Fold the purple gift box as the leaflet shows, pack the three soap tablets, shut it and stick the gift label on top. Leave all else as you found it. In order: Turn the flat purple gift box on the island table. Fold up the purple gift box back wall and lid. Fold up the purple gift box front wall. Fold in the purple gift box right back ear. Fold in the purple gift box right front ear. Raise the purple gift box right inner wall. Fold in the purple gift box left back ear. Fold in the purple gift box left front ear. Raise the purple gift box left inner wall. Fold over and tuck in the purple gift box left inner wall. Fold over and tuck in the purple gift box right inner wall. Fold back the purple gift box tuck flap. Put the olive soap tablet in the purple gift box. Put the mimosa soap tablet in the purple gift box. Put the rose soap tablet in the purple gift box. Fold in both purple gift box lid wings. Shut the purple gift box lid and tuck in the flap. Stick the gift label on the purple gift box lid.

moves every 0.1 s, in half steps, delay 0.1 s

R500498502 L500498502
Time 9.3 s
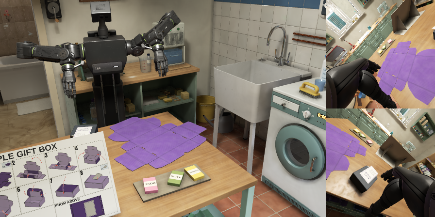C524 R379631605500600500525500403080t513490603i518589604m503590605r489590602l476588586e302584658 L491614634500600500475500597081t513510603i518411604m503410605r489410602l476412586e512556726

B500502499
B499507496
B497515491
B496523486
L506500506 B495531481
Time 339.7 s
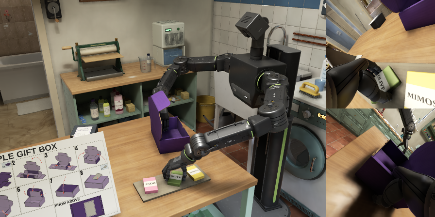C524 R498686603495600497518498402023t513521604i518556605m504558605r489558602l477559592e527620689 L507684491499600500596501472052t512493605i518431606m504428605r490430603l477430592e599618491

Ri500501500 Li500499500m500505500r500505500l500503499
Lm500505500r500500499l500506500
Ri500502500 Ll500506500
Lm500505500l500506500
Lm500505500l500506500
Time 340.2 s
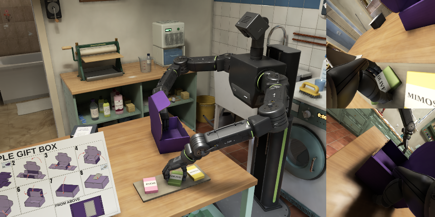C524 R498686603495600497518498402023t513521604i517556605m504558605r489558602l477559592e527620689 L507684491499600500596501472052t512495605i518430606m503430605r490431602l477436591e599618491

Lm500505500l500506500
Ri500502501 Lm500505500l500502500
Ri500503501 Lm500505500l500500501
Lm500505500
Lm500506500
Lt500495500i500502500m500502499l500496500
Ri500504500 Lt501486500i499506500m500504499r500501500
Lt501478498i499511499m500506498r500503500l500498499
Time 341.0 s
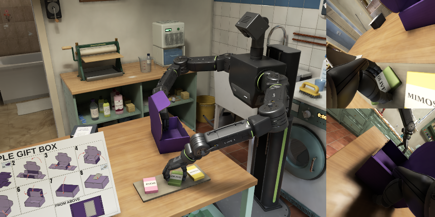C524 R498686604495600497518498402023t513521604i517556605m504558605r489558602l477559592e527620689 L507684491499600500596501472049t512493605i518431606m503432605r490431602l477437592e599618491

Lt501478497i500511498m500508498
Lt501477496i500512498m500510498r500503500l500501500
Ri501503501 Li500512498m500510498l500503500
Lr500503500
Ri501502501
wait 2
L504488500e496492500
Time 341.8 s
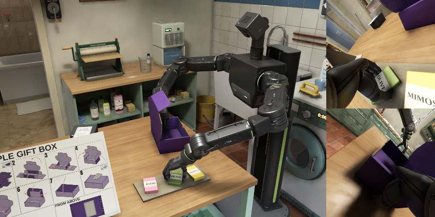C524 R498686603495600497518498402024t513521604i518558605m504558605r489558602l477559592e527620689 L507684491499600500596500472047t513492605i518433605m503433605r490433602l477438592e599618491

L504462500e500478498
L504434502
Ri499503501 L506414506500498500500l499500500
L512410512500494504500
L521414523500488506500
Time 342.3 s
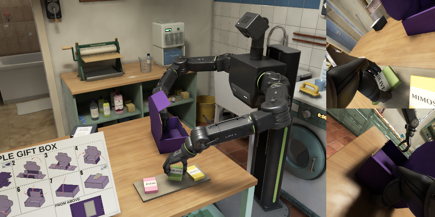C524 R498686603495600497518498402024t513521604i518557606m504558605r489558602l477559592e527620689 L508675491500600500596500472047t513492605i518433605m503433605r490433602l477439592e601613490

Ri500503500 L537426535500482510500t499477496r500503500l501499500
L552436552497474516500
L559448578497468520500
L558454610497462520500
L539466638499464516500e516488499
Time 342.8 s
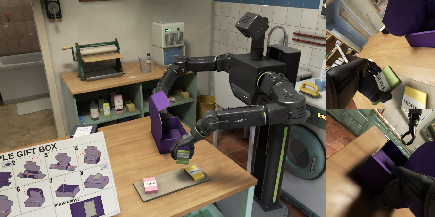C524 R498686603495600497518498402024t513521604i518557605m504558605r489558602l477559592e527620689 L515662500491600497599509487047t512492604i518433605m503433605r490433602l477438592e614608487

L510478654502472508500e462478509
L484490662504480500500
L468496663506484496500
L462500663506486492500
L462502663504488492500e358476563
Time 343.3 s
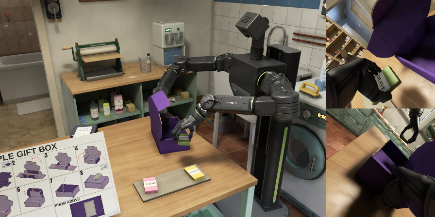C524 R498686603495600497518498402024t513521604i518558605m504558605r489558602l477559592e527620689 L515658530489599496599512505047t512492604i518433605m503433605r490433602l477438592e608604489

Ri500501501 L462502665504488490500
L462502663504488492500
L462502663504488492500
Ri500501500 L462502663504488492500e374492613
L464502661504490492500e385478626
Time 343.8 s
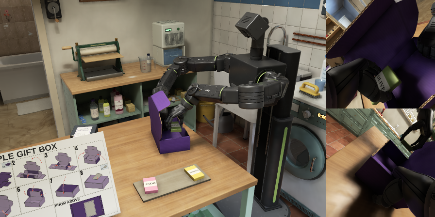C524 R498686603495600497518497402024t513521604i518558606m504558605r489558602l477559592e527620689 L507659564496600498599504514047t512492604i518433605m503433605r490433602l477438592e575600508

L464502655504490492500e399472634
L471500629504492494500e423474619
L481500587502494496500e451480588
Ri499500500 L490498546e476486549
Ri499499500
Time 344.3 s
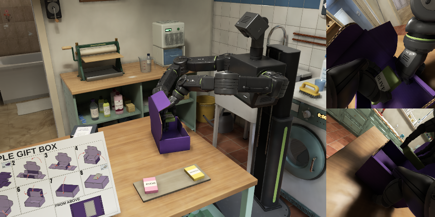C524 R498686604495600496518497402025t513521604i518559606m504558605r489558602l477559592e527620689 L502660587501600500598500520047t512492604i518433605m503433605r490433602l477438592e562596526

L502498504
Ri500498500
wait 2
Ri500498499
L502498500500498500500
L500518498
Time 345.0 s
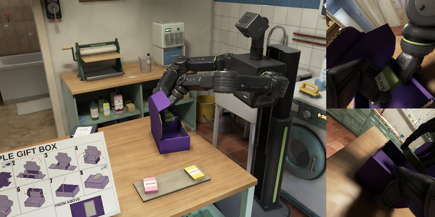C524 R498686603495600496518497402024t513521604i518558605m504558605r489558602l477559592e527620689 L501660588500600500598500520047t512492604i518433605m503433605r490433602l477438592e561595529

L498554496
L498590494t499477497i500511499m501509499l500501500
L500610494e484562509
Ri500499500 L502606496e486558511
L504594498
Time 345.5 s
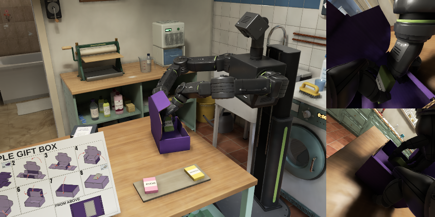C524 R498686603495600497518497402024t513521604i518557605m504558605r489558602l477559592e527620689 L501675588501600500598499521047t510492604i518433605m504432606r490435602l477438592e558604530

L504572500m500511497r500503500l500499500
L504554500t503478496
L504546500t505477497m500509498
Ri500499501
Lt502476495i499508498m500512498r502503500l499501500
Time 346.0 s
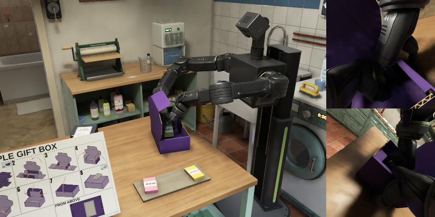C524 R498686604496600496518497402022t513521604i518557605m503555605r489558602l477559592e527621690 L501685588500600500598500521034t513486604i518441604m504438605r489433602l477438592e557610532

hold
Rm500504500
Lr501504500l501502500
Lt501486498i500504500m500502500r501503500l501501500
Rm500505501 Lt500495500i500501500m500501500r500501500l500501500
Lt501500500i500499500m500499500r500499500l500499500
Rm499506501 Lt501500500i500499500m500498500r500498500l500498500
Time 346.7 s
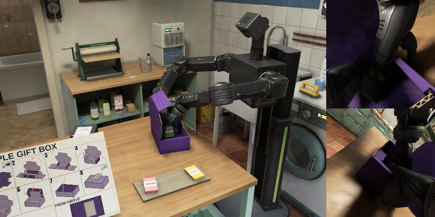C524 R498686604496600496518497402023t513521604i518557606m504556605r489558602l477559592e527621690 L501685588500600501598500521033t512487603i517441604m504442604r489432602l476439592e557610531

Ri500500499 Lt501500500i500498500m500497500r500498500l500497500
Lt500501500i500498500m500497500r500497500l500496500
Lt500504500i500493500m500493500r500494500l500491500
Ri499500500m500504500 Lt500512501i500485501m500486501r500489500l501486499
Lt500516501i501481501m500485501l501484497
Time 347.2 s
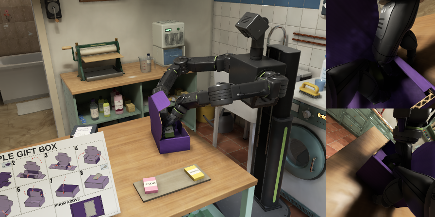C524 R498686604496600496518497402024t513521604i518557605m503558605r489558602l477559592e527621690 L501686588501600501598499521043t512491603i517435604m504435604r489426602l476431592e557610531

Lt500514500i501483500r500495500l501492498
Lt501509499i501489499m499492500r500501500
Rm500501501 Lm499493500
Ri500501501 Lt501491502i500506501m499502500r500505500l500501501
Lt500487502i500510502m500505500r500507500l500506502
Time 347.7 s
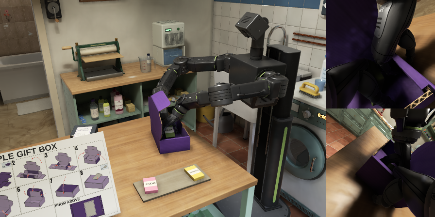C524 R498686604496600496518497402024t513521604i517557605m503560606r489558602l477559592e527621690 L501686588500600501598500521078t512508603i518414604m503422605r489421602l477420590e557610531

Ri500502501m501500500
Lt500494501m501506500
hold
Rm500500499 Lm500501500
Ri501503500 Lt500496501
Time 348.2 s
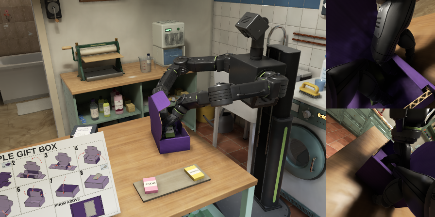C524 R498686604496600496518497402023t513521604i517556605m504558605r489558602l477559592e527620690 L501686588500600500598500521062t512500605i518422606m504428605r489428602l478429593e557610531

hold
hold
Ri500503501 L502488500
Rm499501501 L502472500
L500434500i500502500
L500398498t500496500i500503500m500501500r500501500l499498499e510440490
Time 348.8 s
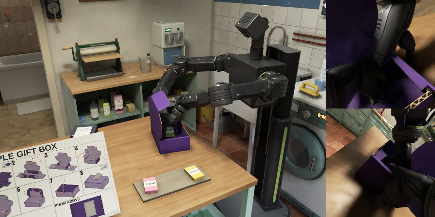C524 R498686604495600496518497402023t513521604i518557605m504558605r489558602l477559592e527620690 L501685588500600500598500521060t512498605i518423606m503428605r489428602l477429593e557610531

Ri500504501 L504374492t501503499i500498500m500494501r500494500l500494498e519420485
L507368480
Rm501499500 L518394445498498504500i500497499m500495500l500494498
L530426405498496506500l499494498
L541460367498494508500e580478395
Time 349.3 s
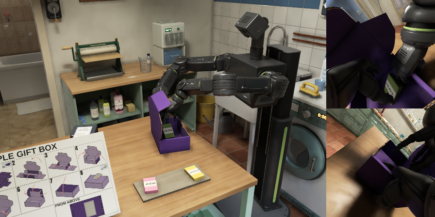C524 R498686604495600496518497402024t513521604i518557605m503558606r489558602l477559592e527620689 L502662584499600500598501521064t513499605i518422606m503422605r489422602l478425592e564595523

L546480346498494508500e596492384
L550492336498494508500e610502382
Ri500504501 L550496332498492508500e620512388
Rm499501500 L552500330498492510500e630520397
L552500330498492510500e637526409
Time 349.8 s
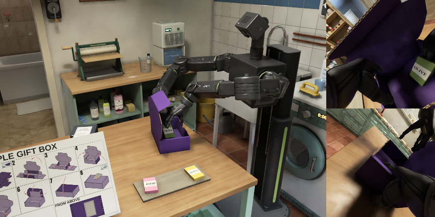C524 R498686604495600497518497402023t513521604i518557605m504557605r489558602l477559592e527620690 L509658557494600499597507525065t513499605i518422605m503422605r489422602l477420590e580595505

L552500332498492510500e641532421
L550500332498494508500e643536435
Ri500505501 L550502334498492506500e638540449
Ri500505500m501500500 L548504336498490504500e625536465
L542518353502480490500
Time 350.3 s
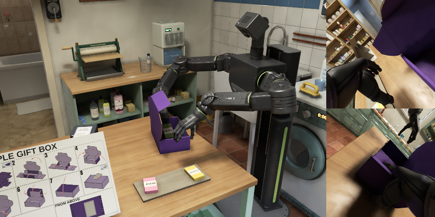C524 R498686604495600497518497402024t513521604i517557606m503558605r489558602l477559592e527620689 L519658524487599497595513529065t513499605i518422605m503422605r489422602l477420590e608601489

L533530377507472476500
Ri501503500 L519532415509472474500
Rm500499499 L512522450507480480500
L505510478
Ri500501501 L504502492
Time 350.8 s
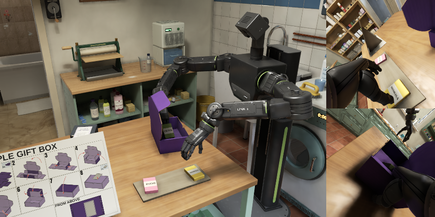C524 R498686603495600497518498402025t513521604i518560605m504558605r489558602l477559592e527620689 L525663501498600500590502543065t513499605i518422605m503422605r489422602l477420590e618604487

Ri500500501m500501501 L502500500498498498500
hold
hold
Ri500499500
L502514502t500498500i500503500m500501500r500501500l500501500
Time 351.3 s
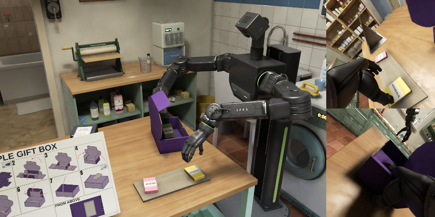C524 R498686603495600497518498402025t513521604i518559606m504558606r489558602l477559592e527620689 L525663500500600500589500545065t513499605i518422605m503422605r489422602l477420590e617604487

L504544500t500493500i500505500m500502500e496520498
L508572500500502500500t500499500i500501500m500501500
L508590498t500502500
Ri499498500 L508586498m500499500
L506568500i500499500
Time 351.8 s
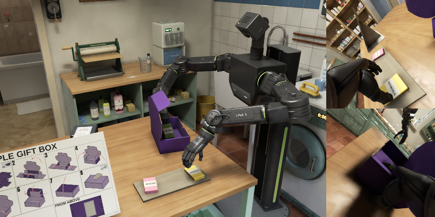C524 R498686603495600497518497402024t513521604i518559606m504558606r489558602l477559592e527620689 L526672499500600500590500544061t513497605i518424605m503423605r489423602l477421590e616607487

L504550502
Ri500498499m499499499 L502538502
L502530502
hold
hold
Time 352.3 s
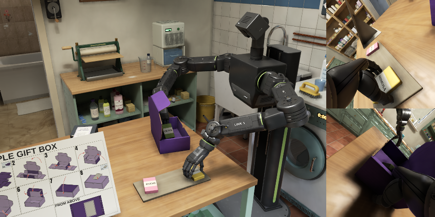C524 R498686603495600497518497402024t513521604i517558605m503557605r489558602l477559592e527620689 L526683499500600500590500544063t513499605i518423605m503423605r489423602l477421590e614611487

Ri500498500m501501501
hold
hold
Lt500497499i500506500m500505500r500505500l500510502
hold
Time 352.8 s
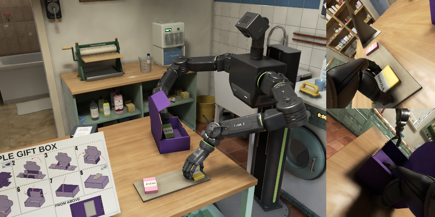C524 R498686603495600497518498402024t513521604i517557605m504558606r489558602l477559592e527620689 L526684499500600500590500544063t513499605i518423605m503422605r489423602l477422590e614611487

Lt500496500i500506500r500505500l500508501
Lt500494500i500506500m500505500r500505500l500505500
Lt500494500i500506500r500505500l500504500
Lm500505500r500505500l500505500
Lt500499500m500505500r500505500l500505500
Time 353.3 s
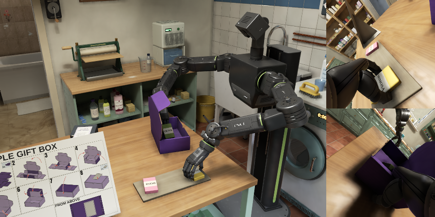C524 R498686603495600497518497402024t513521604i518557605m504558606r489558602l477559592e527620689 L526684499500600500590500544052t513493604i518430605m503428605r489431602l477434592e614611487

Li500505500m500505500r501500500l500499500
Lm500505500r500499500
Li500505500m500505500
Lm500499500
Lt500493500i500503500m500501500r500501500
Lt500484499i500507500m500503500r500502500l500501500
Lt501476497i500512499m500506499r500503500
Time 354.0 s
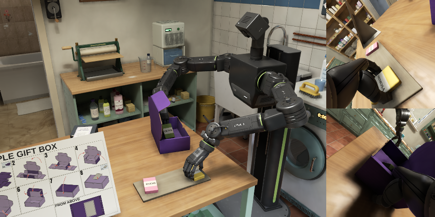C524 R498686603495600497518497402024t513521604i518557605m504558606r489558602l477559592e527620689 L526684499500600500590501544050t513494604i518431605m503431605r489431602l477434592e614611487

Lt501476497i500513499m500507499
Lt501477496i500515498m500509498r500504499l500501500
Ri501499500 Ll500502500
hold
Lr501504500
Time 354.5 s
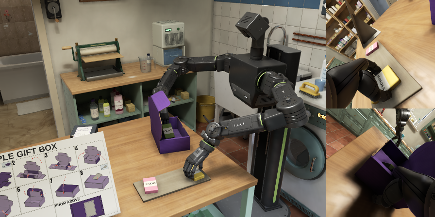C524 R498686603495600497518498402024t513521604i518557605m504558606r489558602l477559592e527620689 L526684499500600500590500544047t513491605i518431605m503432605r489432602l477435592e614611487

hold
L504486502
Ri500499500 L502458502
L502430502
L500410504500502502500
Ri499499500m499500499 L500406510498506506500e522474499
L499406518496510512500t499476496m501508499l501501500
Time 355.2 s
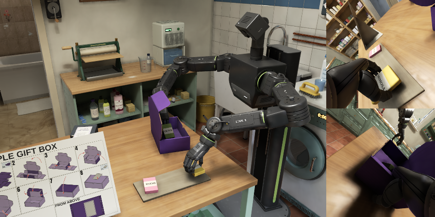C524 R498686603495600497518498402023t513521604i518557605m504558606r489558602l477559592e527620689 L526674499499600500590501544047t514491605i518432605m503432605r490432602l477435592e618608487

L494414544493516518500
L483424581493522522500
L470444619493524518500
Rm501500501 L459468645498522508500
L450486658500516496500e379460531
